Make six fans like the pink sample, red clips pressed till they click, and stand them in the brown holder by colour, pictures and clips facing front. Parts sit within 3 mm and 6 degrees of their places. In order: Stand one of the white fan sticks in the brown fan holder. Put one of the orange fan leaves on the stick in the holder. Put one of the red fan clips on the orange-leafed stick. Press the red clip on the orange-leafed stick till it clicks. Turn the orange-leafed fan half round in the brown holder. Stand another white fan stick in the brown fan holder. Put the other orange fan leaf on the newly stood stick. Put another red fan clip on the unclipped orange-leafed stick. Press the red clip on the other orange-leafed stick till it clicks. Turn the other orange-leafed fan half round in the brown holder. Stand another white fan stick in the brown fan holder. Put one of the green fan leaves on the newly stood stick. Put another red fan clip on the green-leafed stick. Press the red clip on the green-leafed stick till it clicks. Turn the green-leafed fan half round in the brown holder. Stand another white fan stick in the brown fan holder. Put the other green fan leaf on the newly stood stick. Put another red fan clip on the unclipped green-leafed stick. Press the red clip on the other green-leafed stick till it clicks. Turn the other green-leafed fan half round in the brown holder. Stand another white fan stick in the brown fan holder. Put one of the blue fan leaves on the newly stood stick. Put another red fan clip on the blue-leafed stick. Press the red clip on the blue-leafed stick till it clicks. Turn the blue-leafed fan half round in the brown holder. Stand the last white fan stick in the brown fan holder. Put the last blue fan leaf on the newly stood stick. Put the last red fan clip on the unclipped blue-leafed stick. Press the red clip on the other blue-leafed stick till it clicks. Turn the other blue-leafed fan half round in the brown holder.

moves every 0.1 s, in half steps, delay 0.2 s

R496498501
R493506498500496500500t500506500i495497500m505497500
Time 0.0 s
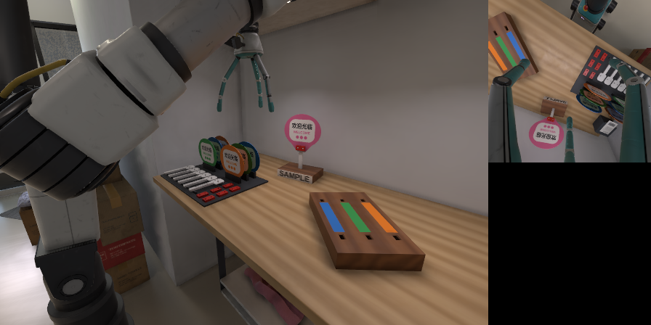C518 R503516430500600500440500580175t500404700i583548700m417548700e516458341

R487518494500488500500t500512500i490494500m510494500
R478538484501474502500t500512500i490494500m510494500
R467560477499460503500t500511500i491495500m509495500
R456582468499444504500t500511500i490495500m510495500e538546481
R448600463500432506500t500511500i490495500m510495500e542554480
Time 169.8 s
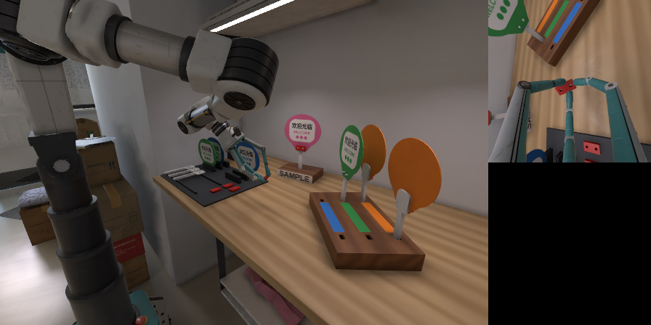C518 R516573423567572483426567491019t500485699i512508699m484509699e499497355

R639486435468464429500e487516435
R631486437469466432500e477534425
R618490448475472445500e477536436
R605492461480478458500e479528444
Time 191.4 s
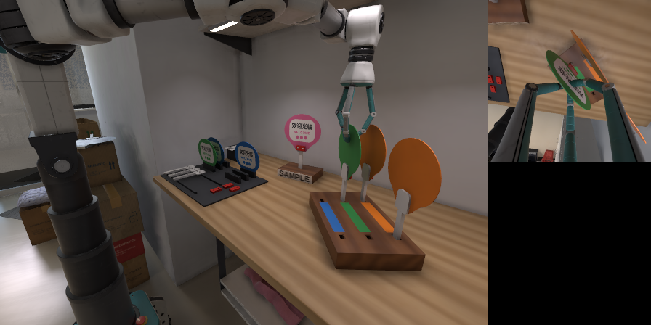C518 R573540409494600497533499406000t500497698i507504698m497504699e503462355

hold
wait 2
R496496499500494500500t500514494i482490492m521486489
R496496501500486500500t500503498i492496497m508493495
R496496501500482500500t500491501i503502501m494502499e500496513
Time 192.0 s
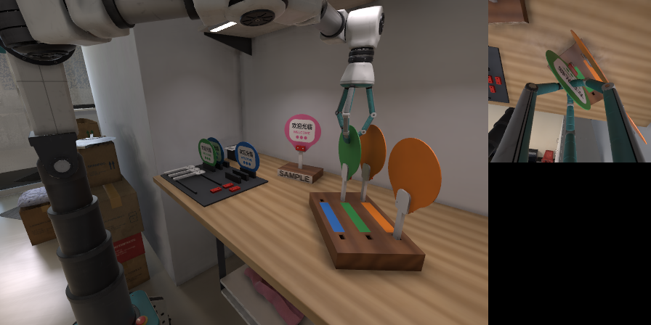C518 R573540409494600497533499406000t500497698i507504698m497504699e503462355

R496498501500484500500t500488501i507505502m489505500
R496496499500488500500t500490501i508506502
Ri506504501m493504501
Ri501501500
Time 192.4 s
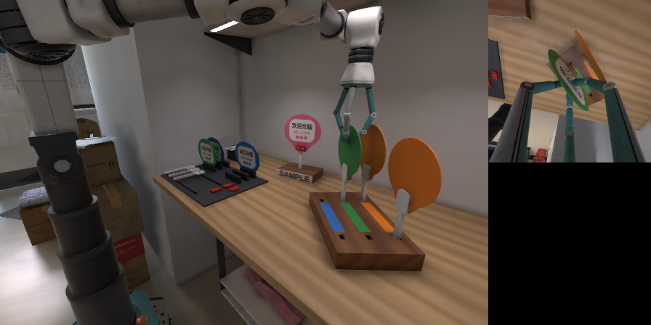C518 R573540409494600496541499409013t500487699i511507699m490506699e503462356

hold
Ri499499500
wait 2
R494480489t500496500i503502500m497502500
R494464477
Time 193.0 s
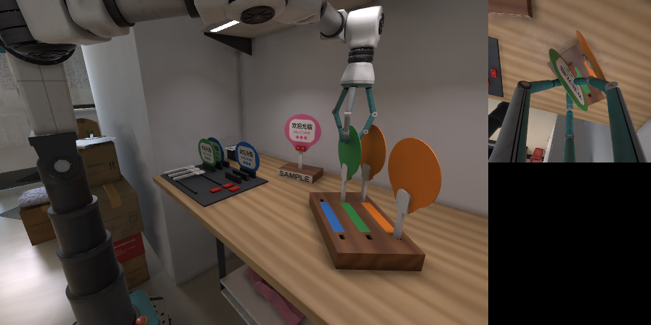C518 R573540409494600496543499410020t500484699i514508699m486508699e503461356

R494450458
R492448439
R492460420
R490474406t500497500i503501500m497501500
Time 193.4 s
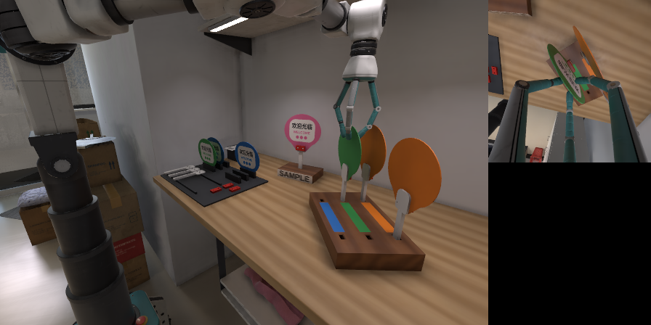C518 R573535405494600496543499410027t500480699i517510700m483510700e503460353

R480490414500492500500
R467500433503482501500i502501500m498501500
R444506470503464501500
R421512503503446503500e483508442
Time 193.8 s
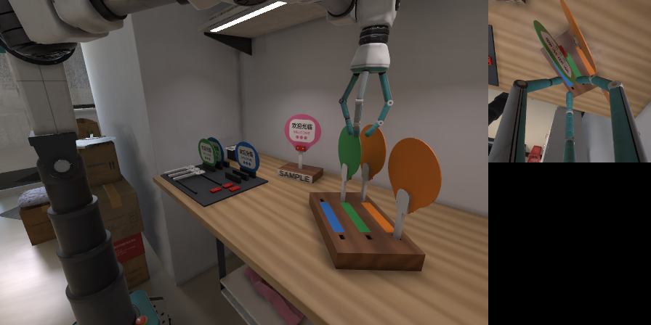C518 R572532392494600496544499410033t500477699i520511700m480511700e501459341

R401516533503430503500e488506458
R391520553506420504500e489504468
R387522565506416504500
R387524571506414506500
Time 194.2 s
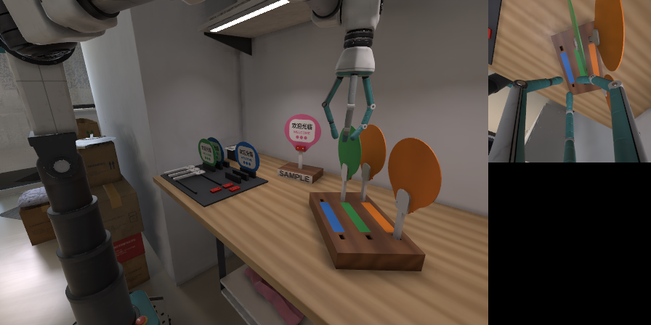C518 R560534392494600496568501427033t500477699i520511700m480511700e498460330

R392526574506414506500
R394528573506414506500
R397528572506414504500
R401528571506414504500
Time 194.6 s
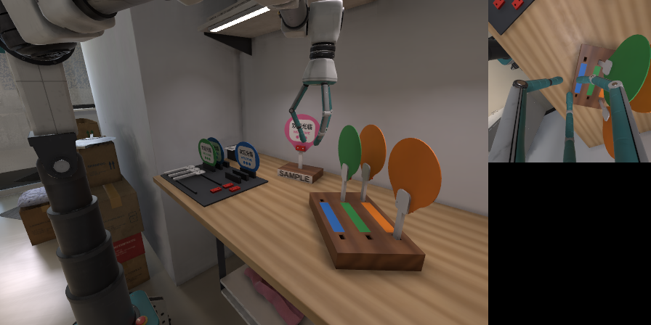C518 R543538403494600496594505465033t500477699i520511700m480511700e497461328

R406530571506414504500e508504525
R408530571506412504500
R408530571506412504500
R408530571506412506500
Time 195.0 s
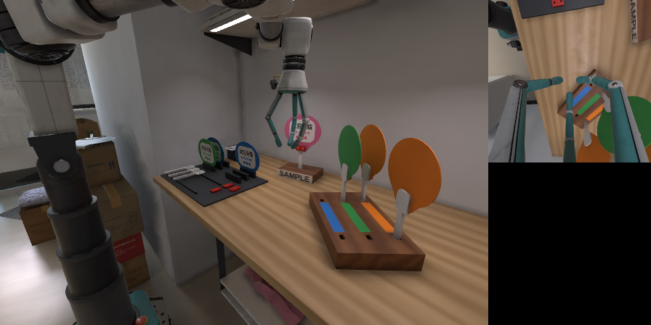C518 R528543414493600496599507512033t500477699i520511700m480511700e498463331

R408530571506414506500
R408530571508414506500
R406530573508414504500e512510555
R406530571508414504500e511510559
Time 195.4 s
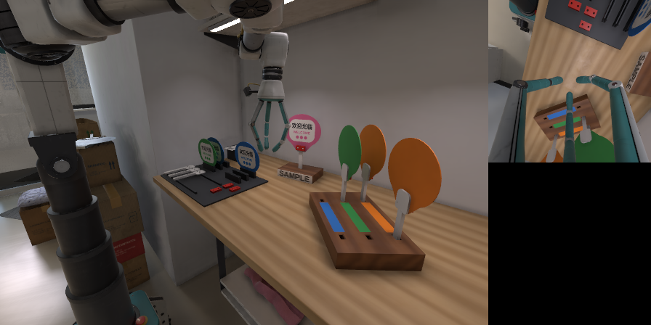C518 R514548425492600496582509557033t500477699i520511700m480511700e501464338

R404530574508414504500e511506570
R404530574506414504500e510514568
R404530574506414504500e508514575
R404530572506412504500
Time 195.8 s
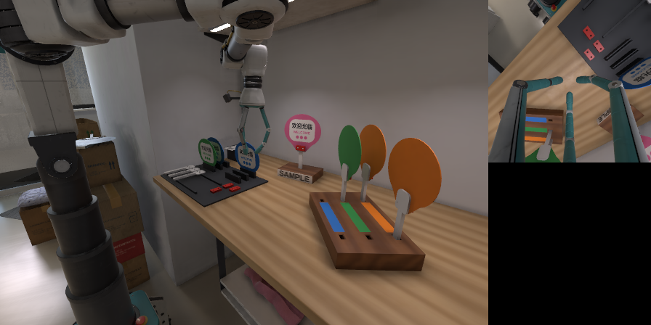C518 R500553436492600496547507588033t500477699i520511700m480511700e503465348

R406530573508412504500
R406532573508412504500
R406532573508414504500
R406532573506414504500e492522589
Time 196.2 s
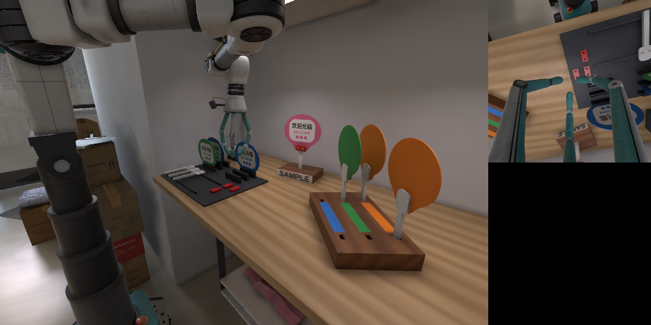C518 R486559448492600495501505600033t500477699i520511700m480511700e504467361

R406532573506414504500e488522590
R406532573506414504500e483522594
R406534571508414504500e480522591
R408532571508414504500
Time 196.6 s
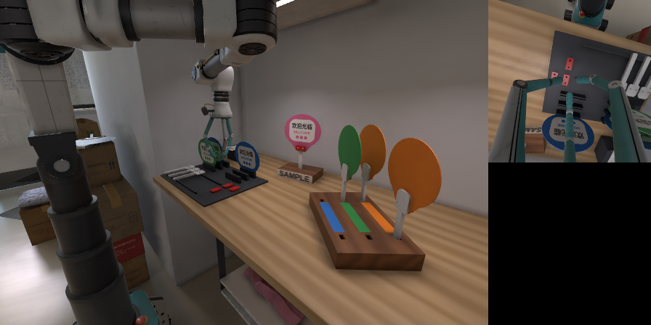C518 R472564460492600494455502589033t500477699i520511700m480511700e502471376

R408530571508414504500
R406530571508412504500
R406530571508412504500
R408530571508412504500
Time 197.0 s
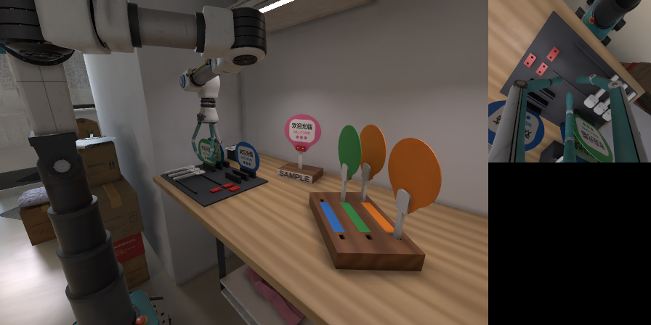C518 R457569471493600494420497559033t500477699i520511700m480511700e499474391

R410534570508416504500e452524590
R413540567506420504500e449522587
R423548559505430503500e449528576
R438552548505442503500
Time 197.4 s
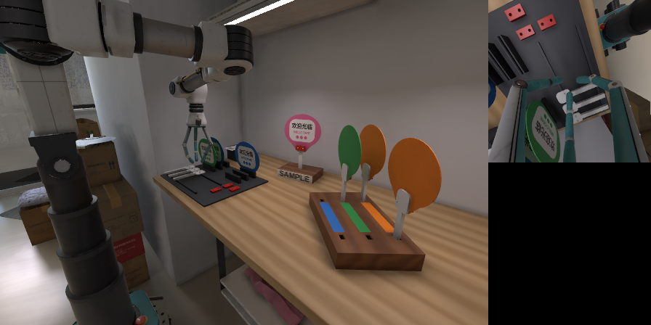C518 R443575482493600494401494516033t500477699i520511700m480511700e492479406

R458550531504460501500
R474542517
R488528508502490499500
hold
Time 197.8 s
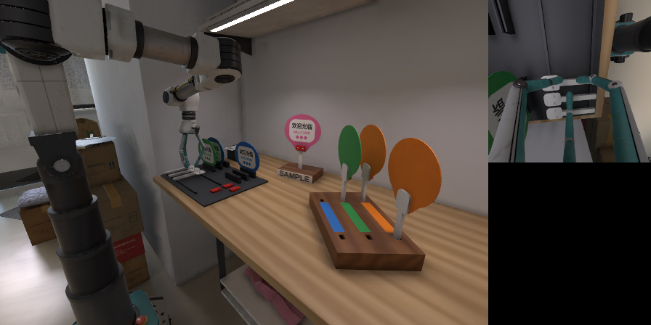C518 R434583489493600494401492485033t500477699i520511700m480511700e484483417

R496504501
hold
hold
hold
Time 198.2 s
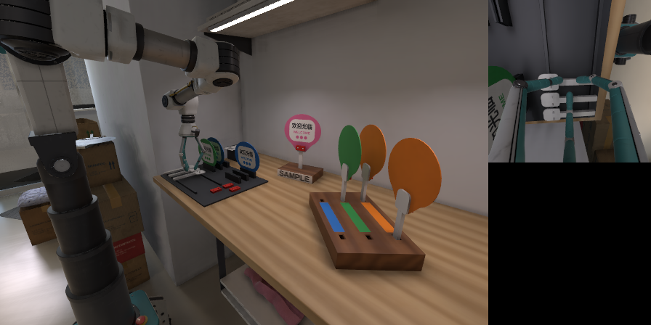C518 R433586490494600494402493483033t500477699i520511700m480511700e483486419

hold
hold
R498498501
R500500500
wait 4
R498510501
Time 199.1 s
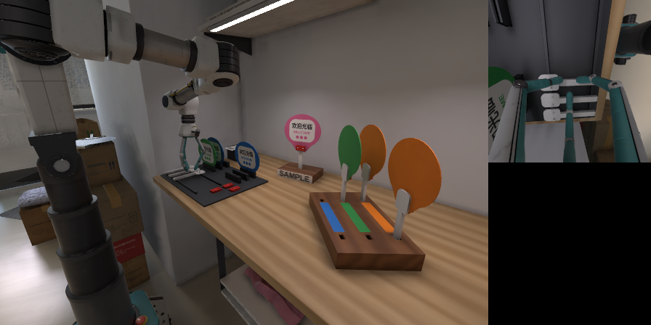C518 R434586490494600494402493483033t500477699i520511700m480511700e483486419

R498524501500498500500
R498532501
R496534501
R498530501
R497524499
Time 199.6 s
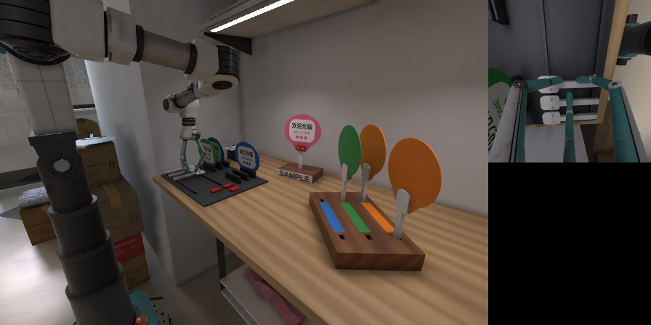C518 R434589490493600494402492482033t500477699i520511700m480511700e482488419

R497516499
hold
hold
hold
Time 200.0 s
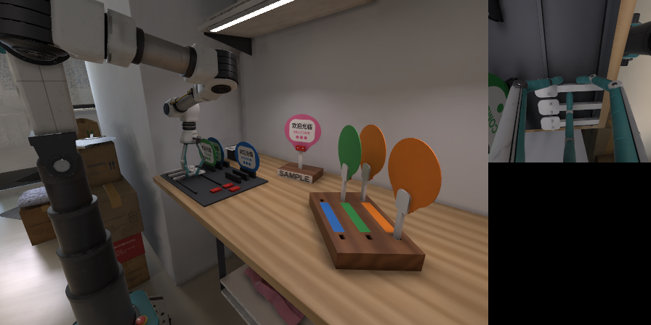C518 R434593490493600494402492482033t500477699i520511700m480511700e482490419

Rt500502500i497499500m503499500
Rt500505500i495498500m505497500
Ri496497500
Rt500501499i498498499m502498499
Rt500505498i493496497m507496497
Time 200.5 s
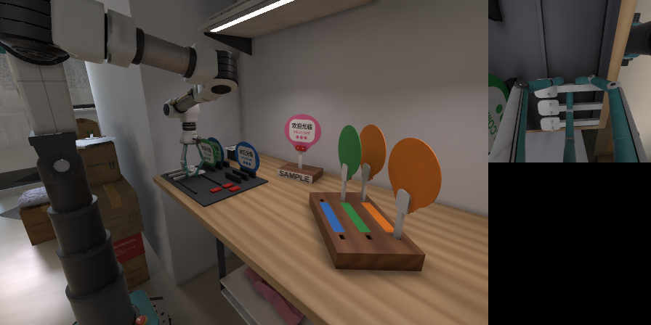C518 R434594490493600494402493482026t500481699i516510700m483510700e482491419

Rt500509497i488493495m512493495
R498496501i488494496
R498480501i491497498m512493496
R498462501i494502499m514492495
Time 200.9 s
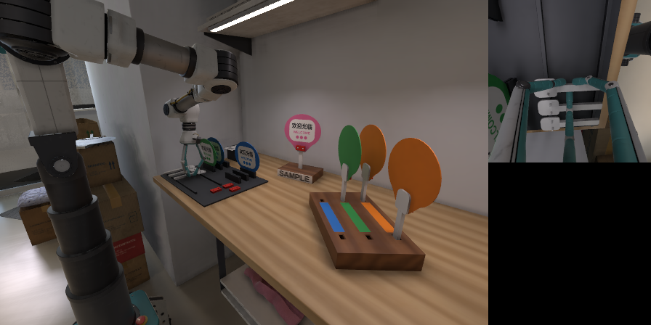C518 R434594490493600494402493482016t500486698i511504697m485508699e482491419

R498452501i494503499m513492495
R497454499m512492496
R497466499i493504499m511492496e506480498
Re504486499
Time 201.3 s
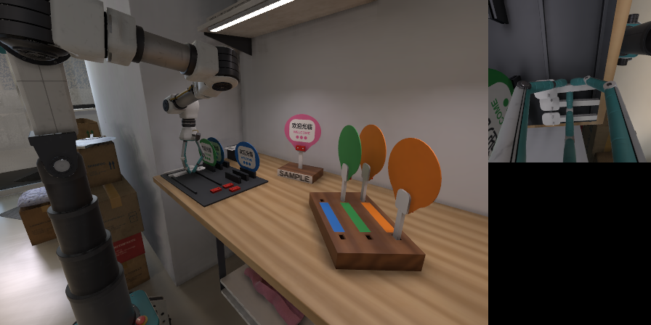C518 R434589490493600495402493482015t500487697i510503697m485509699e482488419

hold
hold
Ri495498498m512494496
hold
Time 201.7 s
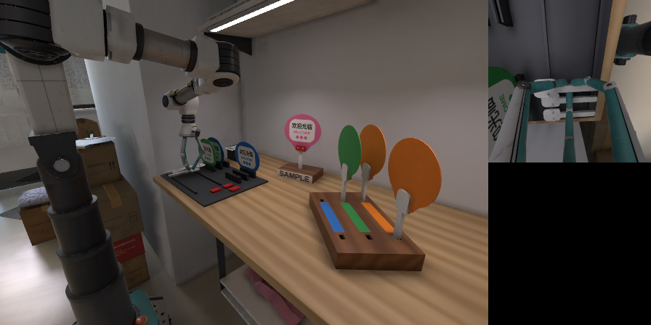C518 R434586490493600495402493482015t500487697i510504697m484509699e483486418

R500488500t500502500i495499499m511494497
R503472497i495501499m510493497
R520458483502502493500i494502499
R544452460506506485500t500501499i496503499m508494497
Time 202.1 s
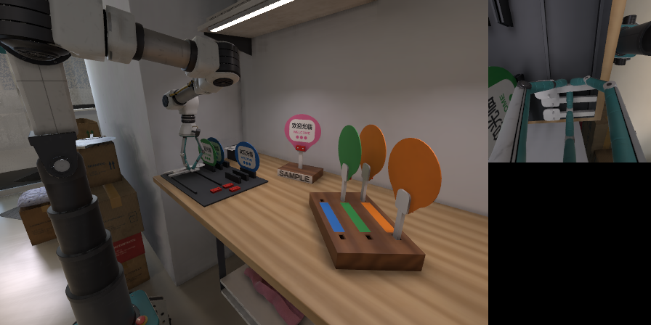C518 R434585490493600494402493482015t500487698i510502697m485509699e483486418

R573458434509510476500t500499500i498504500m506496498e550452435
R601470410510514467500i500505501m504497499
R617480396513516462500t500501500i498503500m506496498
R623486389512516460500t500503499i495501499m509494497
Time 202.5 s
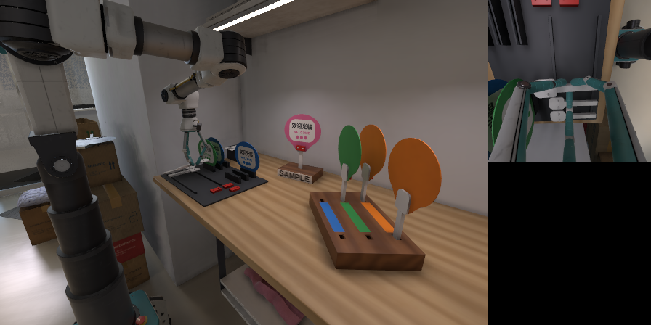C518 R442578484501600498401501485016t500486698i510504697m484509699e488480413

R627490388514516460500t500502500i496499499m510495497
R627492388513516458500t500503500i496499499
R627492388513516458500t500502500i497500499m509495497e535490385
R627492388513518458500t500501500i498502500m506496498e529492385
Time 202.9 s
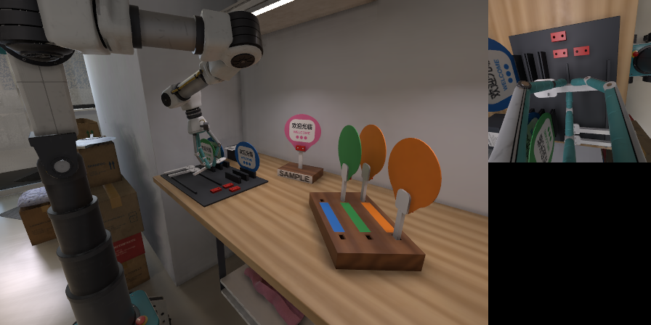C518 R463576467522597504403523494016t500486698i510504697m484509700e497475397

R628490390513518458500t500499500i499503500m505496498e524506376
R627492388513518458500i500504501m504497499e517530366
R625492389513516458500t500499500m503497499e506556355
R627492386513516456500t500499500i500504501m502498499e498562347
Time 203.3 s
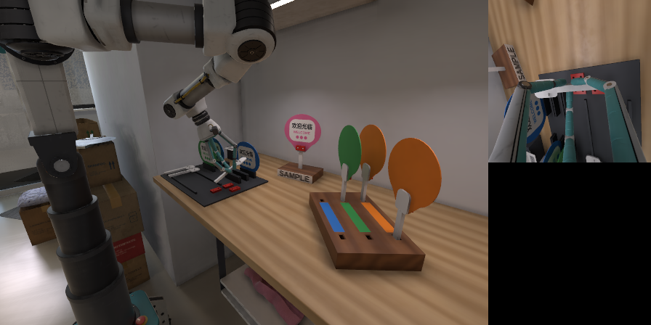C518 R486575450544589508410544506017t500486698i511504698m484509700e502474378

R625492382513516456500e486564343
R625490381513518456500i501502500m502499499e475558344
R622490377515518455500i500501500m505498499e467546344
R618488374515518455500t500502500i496499499m508496498e462532359
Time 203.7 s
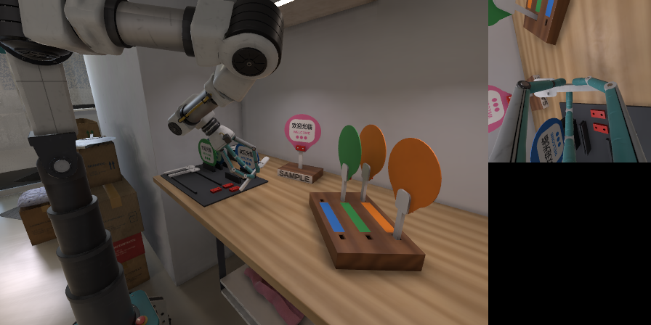C518 R507573432563577509423562517019t500484698i512506699m483509700e502483355

R613484372515516455500t500505499i493497498m511494497e455522363
R608480369513516456500
R605478366513516458500t500503499i495499498m508495497
R604476364513516458500t500501500i497501500m506496498
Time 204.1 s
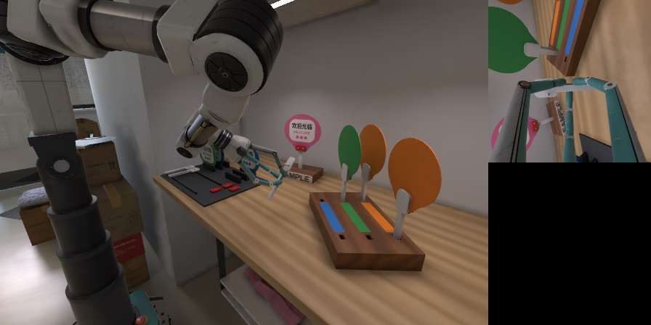C518 R527570412580559508441576529017t500486699i512505698m485509700e497489333

R603474365513516458500i498503500m505496498
R603474365513516458500t500499500i499503500m504497498
R601474367513516458500i499503500m503497499
R602476369513516458500t500499500
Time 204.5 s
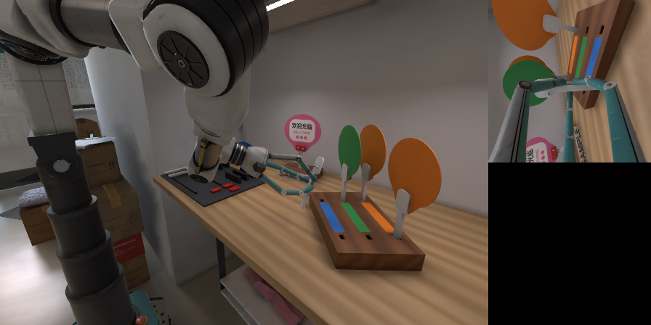C518 R545566391592539503463584539018t500485699i512505699m484509700e490488316

R595484380512514460500i500503500m503497499
R584494396511512465500i500501500m504498499
R564508420508510474500
R543518446507508483500i499500500m505498499
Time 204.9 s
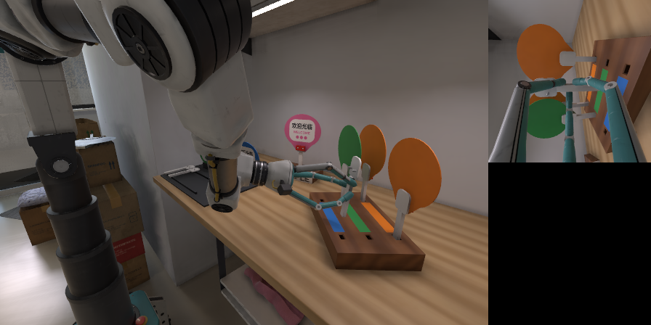C518 R562562370598518497485587548020t500484699i513507699m484509700e485487307

R523520469t500501500i498500500
hold
Ri498501500
Rt500499500m503497499
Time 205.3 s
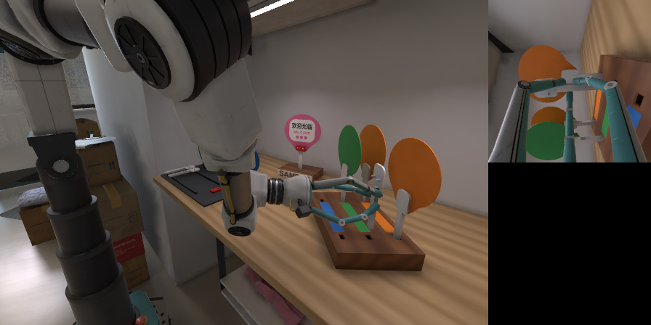C518 R569564361599509494496586551019t500484699i513506699m484509700e485489308

Ri499502500
Rm503498499
R496496501499500498500
Ri500501500m503499499
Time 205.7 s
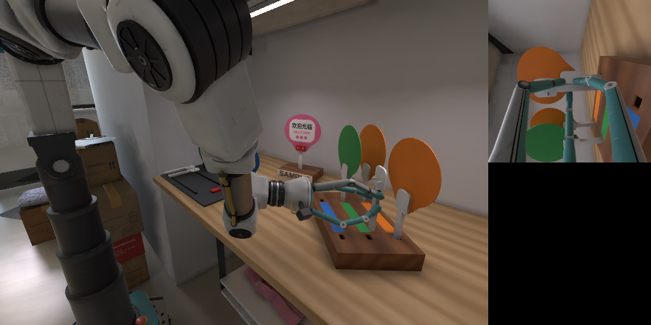C518 R570564361599509494496586551020t500484699i513506699m484508700e485489308

hold
hold
R496508493500496500500t500501500i498500500m504498499
R493518485500492500500
